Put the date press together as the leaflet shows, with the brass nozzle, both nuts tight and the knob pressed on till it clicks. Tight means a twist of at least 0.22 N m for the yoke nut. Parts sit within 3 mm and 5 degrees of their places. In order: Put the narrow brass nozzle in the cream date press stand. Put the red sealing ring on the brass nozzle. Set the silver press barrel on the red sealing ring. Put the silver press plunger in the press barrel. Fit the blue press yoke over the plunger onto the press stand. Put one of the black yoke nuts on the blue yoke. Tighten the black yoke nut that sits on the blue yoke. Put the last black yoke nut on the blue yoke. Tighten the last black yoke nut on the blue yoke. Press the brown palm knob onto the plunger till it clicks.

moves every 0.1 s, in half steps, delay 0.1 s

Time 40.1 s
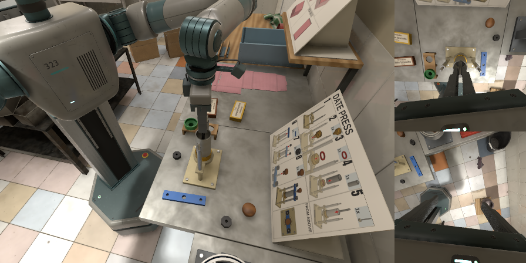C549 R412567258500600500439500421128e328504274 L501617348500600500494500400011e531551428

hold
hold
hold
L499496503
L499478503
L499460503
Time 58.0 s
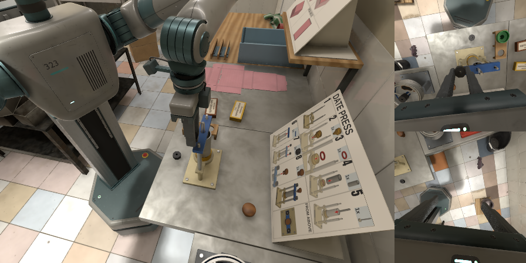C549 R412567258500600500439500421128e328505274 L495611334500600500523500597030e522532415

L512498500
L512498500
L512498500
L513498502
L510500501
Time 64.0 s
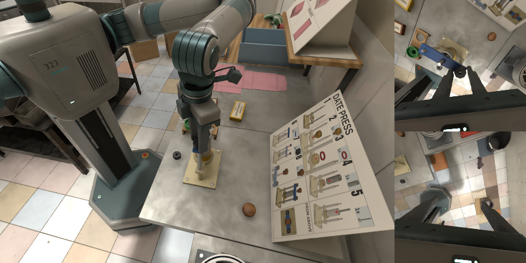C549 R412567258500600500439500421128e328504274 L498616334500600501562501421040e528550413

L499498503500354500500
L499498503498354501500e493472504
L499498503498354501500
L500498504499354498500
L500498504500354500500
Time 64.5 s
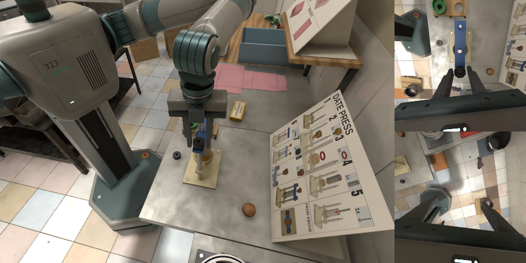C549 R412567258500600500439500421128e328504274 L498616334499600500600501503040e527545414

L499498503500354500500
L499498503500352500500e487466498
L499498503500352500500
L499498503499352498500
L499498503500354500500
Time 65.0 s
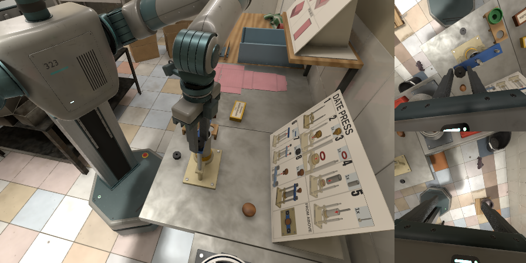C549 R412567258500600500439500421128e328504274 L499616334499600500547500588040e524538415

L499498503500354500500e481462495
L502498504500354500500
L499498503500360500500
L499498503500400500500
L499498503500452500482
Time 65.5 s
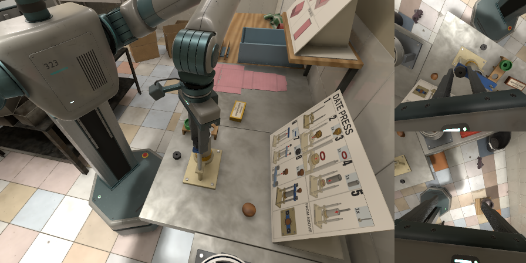C549 R412567258500600500439500421128e328504274 L498616334500600500444500583040e520529414

L500498504500526500500
L500498504500586500500
L500498504500624500500
L500498504500640500500e517538498
L499498503500646500500
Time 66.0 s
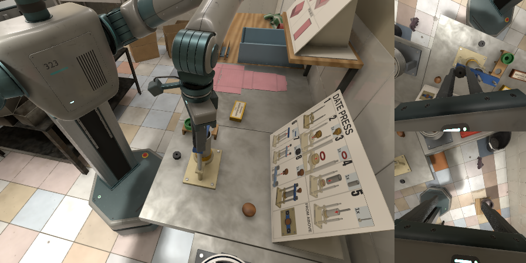C549 R412567258500600500439500421128e328504274 L498616334500600500481500598031e522532415

L499498503500646500500
L499498503500646500500
L500498504500646500500
L500498504500648500500e512536498
L500498504500648500500
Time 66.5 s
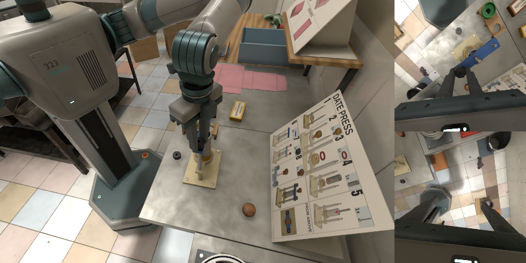C549 R412567258500600500439500421128e328504274 L498616334500600500582500557031e525541414

L500498504500648500500
L500498504500646500500
L500498504500646500500e508532493
L500498504500646500500
L500498504501648502500
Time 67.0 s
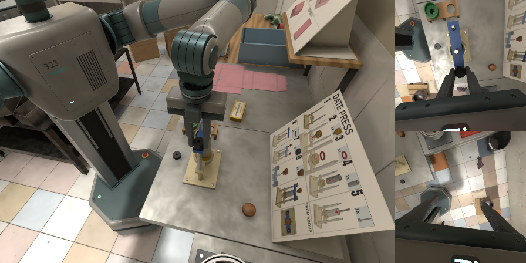C549 R412567258500600500439500421128e328504274 L498616334500600500591500458031e527548414

L502498504501648502500e505528493
L502498504500648500500
L502498504500646500500
L502498504500646500500
L502498504500646500500e503524494
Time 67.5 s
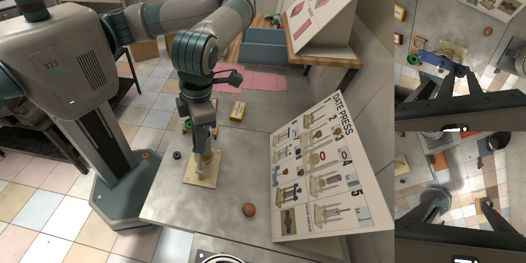C549 R412567258500600500439500421128e328504274 L498616334500600500508500400031e529554413

L502498504500646500500
L502498504500646500500
L502498504500648500500e502518495
L502498504500648500500
L502498504500648500500
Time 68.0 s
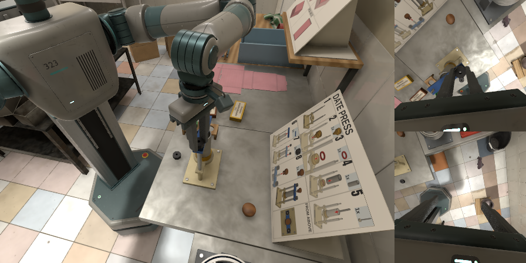C549 R412567258500600500439500421128e328504274 L498616334500600500418500443031e529558413

L502498504500638500500
L502498504500600500500
hold
L502498504500522500500
hold
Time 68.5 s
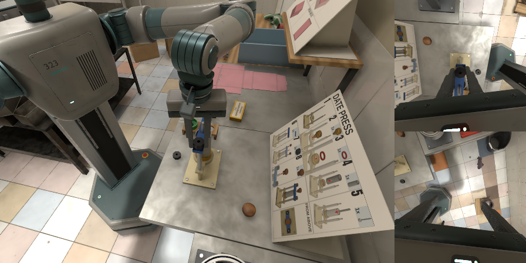C549 R412567258500600500439500421128e328504274 L498616334500600500400500504031e530561412

hold
hold
hold
L499498503500500500500
hold
hold
hold
L499498503500500500500
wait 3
L500498504500492500515
L502498504500478500510
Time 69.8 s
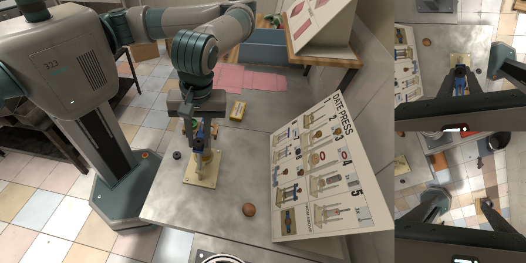C549 R412567258500600500439500421128e328504274 L498616334500600500400500506031e530561412

L502498504500440500500
L499498503500402500500
L499498503500372500500
L499498503500360500500e497480504
L499498503500354500500
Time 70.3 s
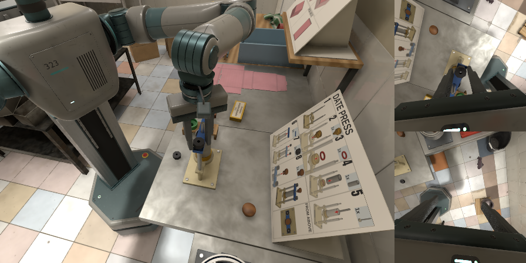C549 R412567258500600500439500421128e328504274 L499616334500600500408500461041e529560412

L499498503500354500500
L497498504500352500500
L497498504498354501500
L499500503498354501500e496480502
L500498504500354500500
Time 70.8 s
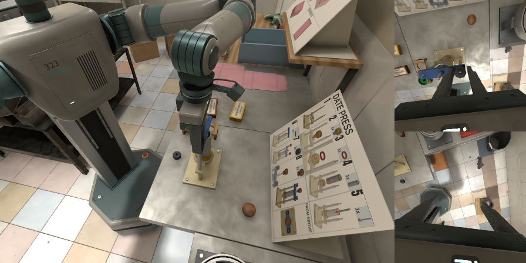C549 R412567258500600500439500421128e328505274 L498616334500600500488500401041e529555413

L499498503500352500500
L497498504500352500500
L499498503499352498500e495474503
L499498503499354498500
L499498503500354500500
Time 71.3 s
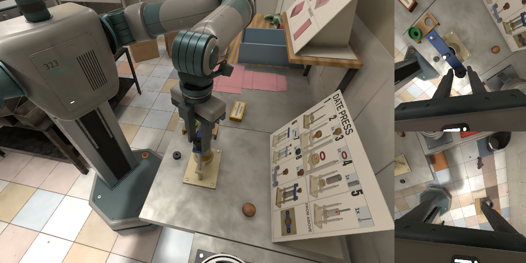C549 R412567258500600500439500421128e328504274 L498617334500600500586500449041e528549414

L499498503498354501500e492472502
L499498503498354501500
L499498503499354498500
L499498503500352500500
L499498503500352500500e487466498
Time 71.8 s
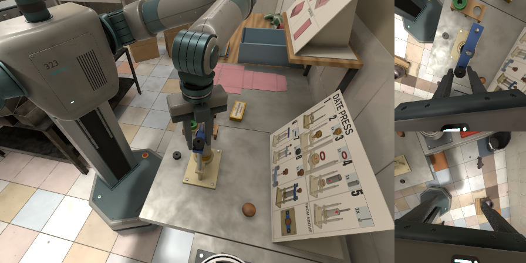C549 R412567258500600500439500421128e328505274 L498617334500600500592500539041e526544414

L500498504500352500500
L499498503500354500500
L499498503500354500500
L499498503500354500500
L500498504500354500500e482460496
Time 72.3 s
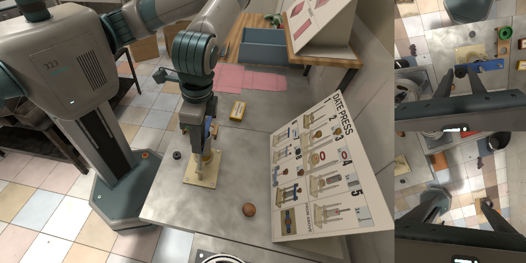C549 R412567258500600500439500421128e328504274 L498617334500600500512500599041e524537414

L500498504499360498500
L499496503499400498500
L499498503500452500482
L499498503500526500500
L499498503500586500500
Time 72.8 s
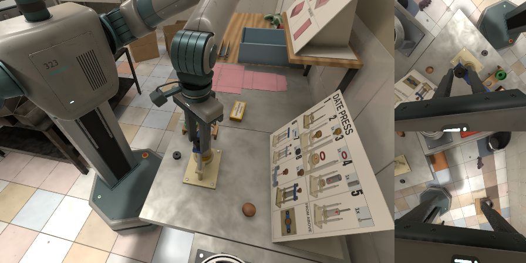C549 R412567258500600500439500421128e328504274 L498616334500600500435500576031e521530414

L498498505500624500500
L500498504500640500500
L500498504500646500500
L500498504500646500500
L499498503500646500500e511536496
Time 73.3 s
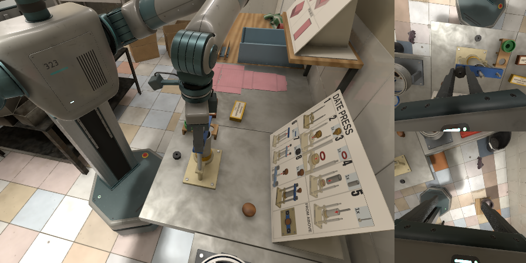C549 R412567258500600500439500421128e328504274 L498616334500600499518500598031e524538415

L499500503500646500500
L499500503500648500500
L499500503500648500500
L499500503500648500500
L499500503500646500500e509530495
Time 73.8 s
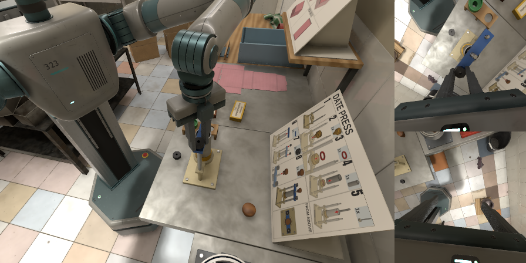C549 R412567258500600500439500421128e328505274 L498617334500600500594500534031e527546415

L499500503500646500500
L499500503500646500500
L497500504500648500500
L497500504500648500500e504526495
L497500504500648500500
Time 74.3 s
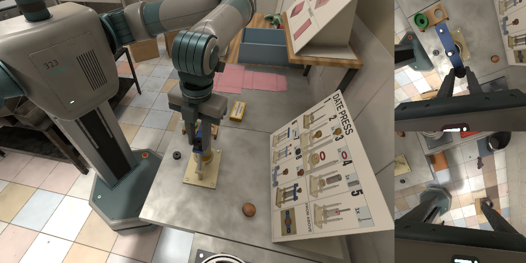C549 R412567258500600500439500421128e328504274 L498617334500600500577500436031e528551414

L497500504500646500500
L497500504500646500500
L497500504500648500500
L497500504500648500500e503524494
L497500504500648500500
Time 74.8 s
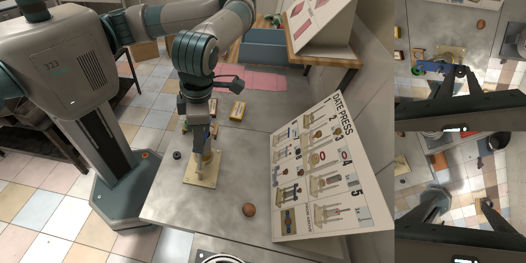C549 R412567258500600500439500421128e328505274 L498617334500600500483500402031e529556413

L497500504500646500500
L497500504500646500500
L498500505500648500500e501518493
L498500505500640500500
L498500505500602500500
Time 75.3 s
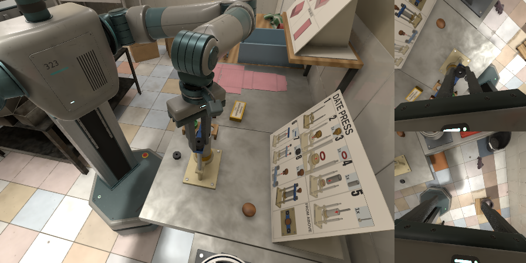C549 R412567258500600500439500421128e328504274 L498617334500600500406500466031e530560412

hold
hold
hold
hold
hold
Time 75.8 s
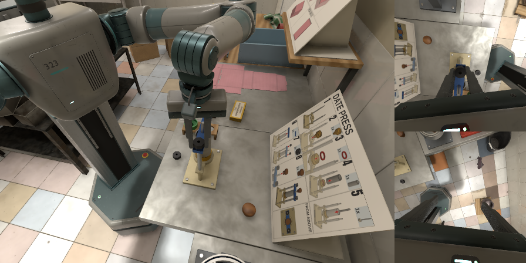C549 R412567258500600500439500421128e328504274 L498617334500600500400500499031e530561412

L499498503
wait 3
L500498504500494500514
L498498505500482500510
L498500505500444500500
L497500504500402500500
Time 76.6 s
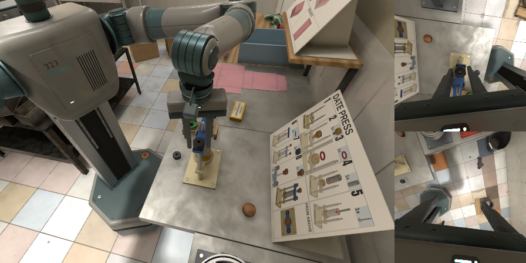C549 R412567258500600500439500421128e328504274 L498617334500600500401500489041e530561412

L499498503500372500500
L499498503500358500500e497478504
L499498503500354500500
L499498503500354500500
L500498504500354500500
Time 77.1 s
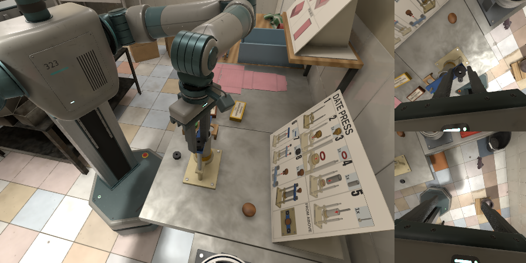C549 R412567258500600500439500421128e328505274 L498617334500600500444500417041e529558413

L499498503500354500500
L499498503500352500500
L499498503500352500500e496474505
L499498503500352500500
L499498503500354500500
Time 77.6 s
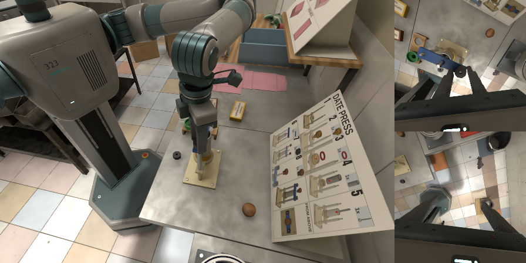C549 R412567258500600500439500421128e328505274 L498617334500600501553501415041e528552413

L499498503500354500500
L501498502499354498500
L499498503499354498500e495476503
L499498503499354498500
L499498503498354501500e491466505
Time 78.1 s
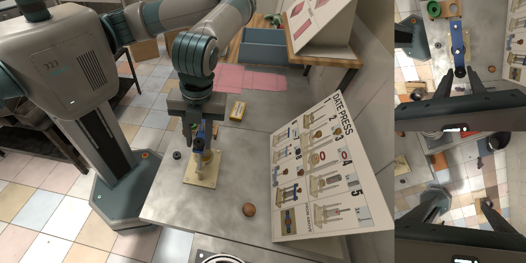C549 R412567258500600500439500421128e328504274 L498617334500600500600500503041e527547414

L500498504498352501500
L500498504500352500500
L499498503500352500500
L499498503500354500500
L499498503500354500500
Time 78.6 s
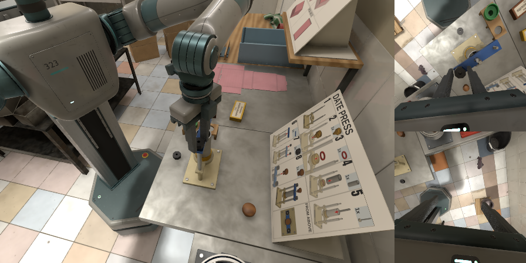C549 R412567258500600500439500421128e328504274 L498617334500600500547500588041e525540415

L499498503500354500500
L499498503500354500500e484462495
L499498503500352500500
L500498504500360500500
L500498504500400500500
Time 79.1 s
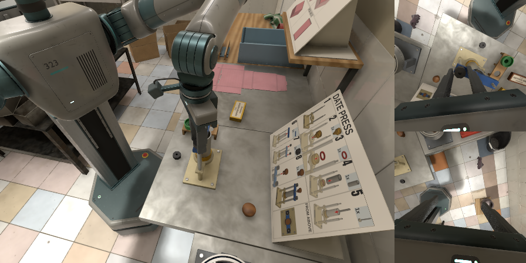C549 R412567258500600500439500421128e328504274 L498617334500600500448500585041e522533414

L499498503500452500482
L499498503500526500500
L498498505500586500500
L498498505500626500500
L500498504500642500500
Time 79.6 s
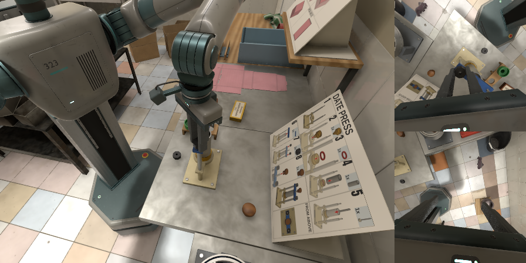C549 R412567258500600500439500421128e328504274 L498617334500600500461500592031e523534415

L500498504500646500500e515538498
L500498504500648500500
L499498503500646500500
L499498503500646500500
L499498503500646500500e510532497
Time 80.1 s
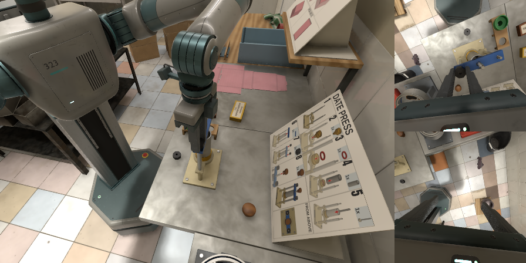C549 R412567258500600500439500421128e328504274 L498617334500600500552500586031e525540415

L499498503498648501500
L499498503498648501500
L497498504498648501500
L497498504500646500500
L497498504500646500500e507528496
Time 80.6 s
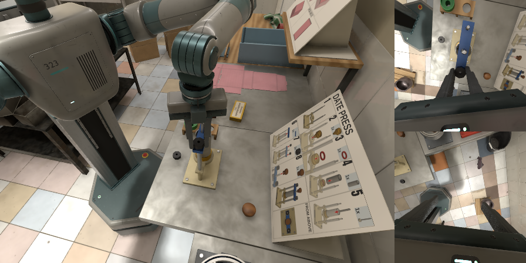C549 R412567258500600500439500421128e328505274 L498617334500600500600500498031e527547414

L497498504500646500500
L497498504500648500500
L497498504501648502500
L497498504501648502500e504526495
L497498504500646500500
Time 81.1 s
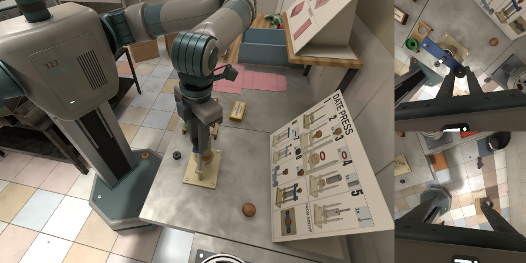C549 R412567258500600500439500421128e328504274 L498617334500600500539500408031e529554413

L498498505500646500500
L498498505500646500500
L498498505500648500500
L498498505500648500500e502518495
L498498505500648500500
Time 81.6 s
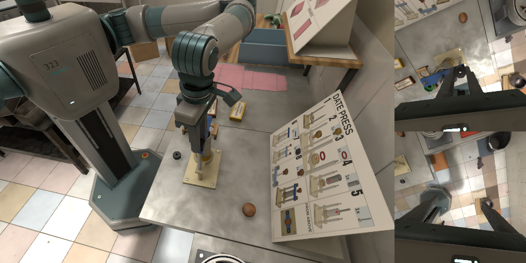C549 R412567258500600500439500421128e328505274 L498617334500600500440500420031e529559413

L498498505502646499500
L498498505502638499500
L498498505500600500500
L498498505500556500500
hold
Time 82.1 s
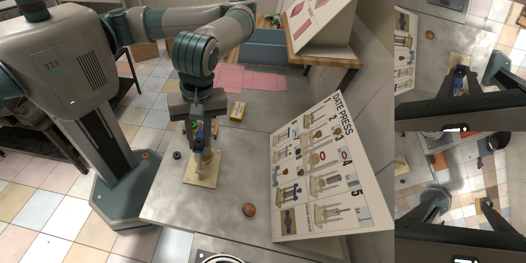C549 R412567258500600500439500421128e328504274 L498617334500600500400500491031e530562412

hold
hold
hold
L499498503
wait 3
L500498504500488500515
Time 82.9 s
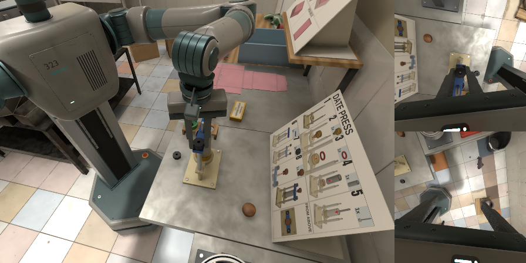C549 R412567258500600500439500421128e328504274 L498617334500600500400500494031e530562412

L498498505500470500510
L498498505502432499500
L497498504502396499500
L499498503500370500500
L499498503500358500500e497480504
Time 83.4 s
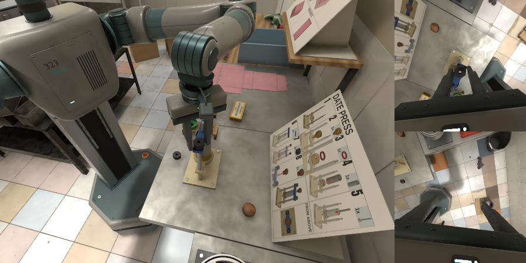C549 R412567258500600500439500421128e328504274 L498617334500600500415500447041e529561412

L500498504500354500500
L499498503500354500500
L499498503500354500500
L499498503500354500500
L499498503500354500500e497478504
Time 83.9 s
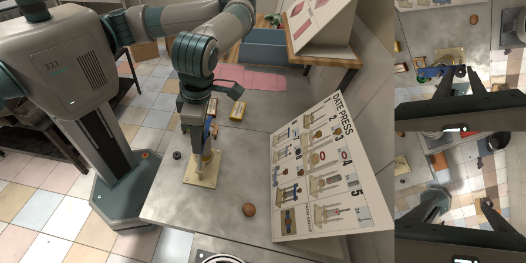C549 R412567258500600500439500421128e328505274 L498617334500600501503501400041e529556413

L499498503500352500500
L499498503500352500500
L499498503500352500500
L499498503500354500500e496476505
L499496503500354500500
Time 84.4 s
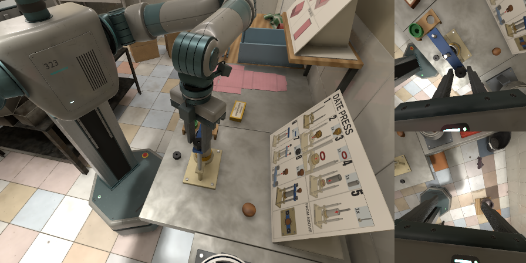C549 R412567258500600500439500421128e328504274 L498617334499600500588501453041e528551414

L499496503499354498500
L499498503500354500500
L499498503500354500500e492472502
L500498504500352500500
L499498503500352500500
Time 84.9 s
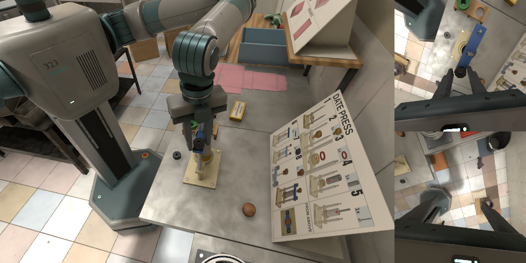C549 R412567258500600500439500421128e328505274 L498617334499600500585501553041e527545414

L499498503500354500500
L499498503500354500500
L501498502500362500500e487466498
L500498504500400500500
L499496503500450500482
